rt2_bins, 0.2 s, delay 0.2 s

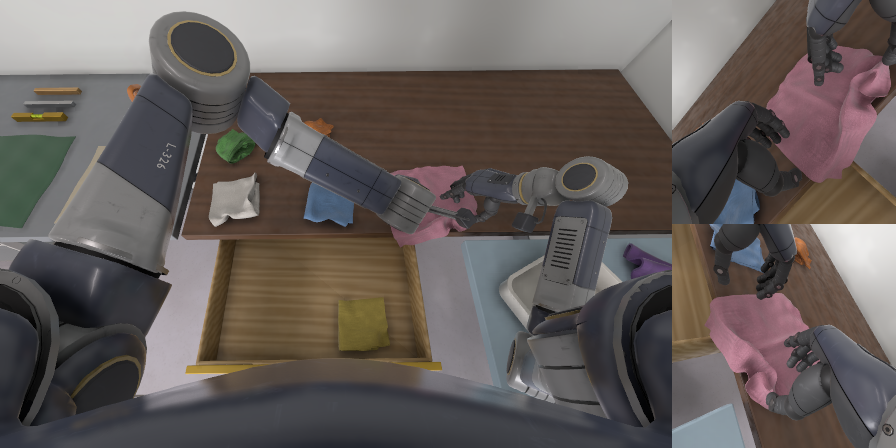R 414 -303 855, 0 0 -100, 73 69 0, 59, tips 15 17 124, 21 105 124, 4 76 125, -12 77 122, -27 79 109. L 408 -150 855, 0 0 -100, -96 29 0, 44, tips 15 -17 124, 21 -77 125, 4 -77 125, -12 -77 122, -28 -79 109. Base. Head 0 63. Camera 96 -2 1410, 45 0 -89, 0 -100 0

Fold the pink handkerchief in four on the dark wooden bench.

0 131 126 136 132 125 130 100 128 128 128 128 128 128 128 128 128 128 128 128 128 128 128 130 132 138 127 127 119 138 128 128 128 128 128 128 128 128 128 128 128 128 128 128 128 128 128 128 128 128
